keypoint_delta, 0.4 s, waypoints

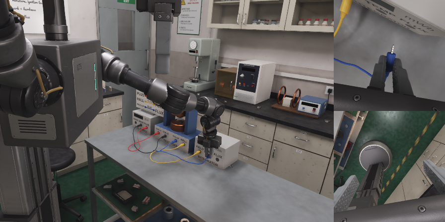R -3 52 418, 0 100 0, -1 0 -100, 110. L 244 610 1101, 9 98 16, 85 1 -53, 12. Base. Camera 709, 1 32 95, 100 -4 0

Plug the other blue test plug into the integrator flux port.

R500500501501500500501500500 L526539518496500499521501493 B500500500
